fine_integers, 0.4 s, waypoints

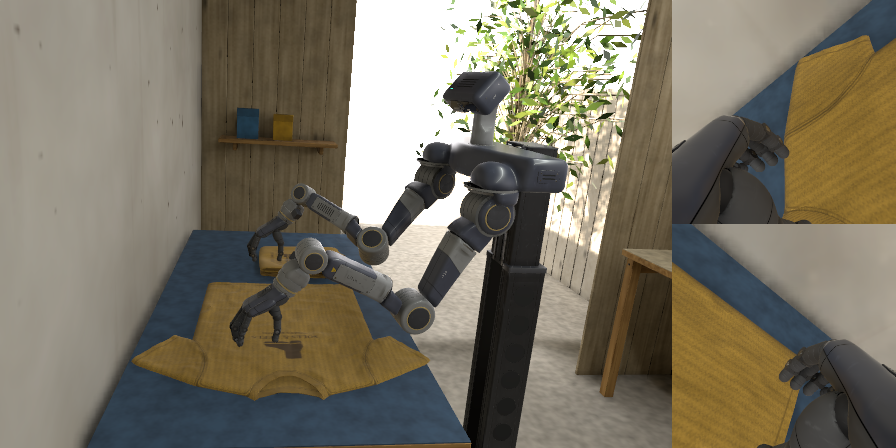R 599 -276 935, -1 0 -100, 100 0 -1, 64, tips 15 7 125, 21 87 125, 4 87 125, -12 87 122, -27 88 109. L 619 251 912, -1 0 -100, -100 0 1, 64, tips 15 -8 125, 21 -86 125, 4 -87 125, -12 -87 122, -27 -88 109. Base. Camera 619 1414 1494, -14 -96 -25, -99 12 7
59904,-27571,93480,-22165,-22187,80,6441,1491,736,12466,2100,8681,12546,406,8673,12539,-1243,8728,12170,-2745,8841,10945,61908,25120,91233,22167,-22181,-60,6389,1500,-760,12464,2099,-8635,12544,413,-8664,12537,-1243,-8678,12161,-2747,-8841,10945,0,0,0

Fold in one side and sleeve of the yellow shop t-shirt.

67600,-33659,85606,-22213,-22220,32,6410,1505,708,12466,2097,8632,12472,404,8663,12536,-1246,8709,12170,-2742,8837,10947,67670,27065,85297,22204,-22207,-7,6384,1513,-733,12464,2097,-8634,12471,411,-8655,12534,-1248,-8730,12161,-2745,-8838,10946,0,1,0
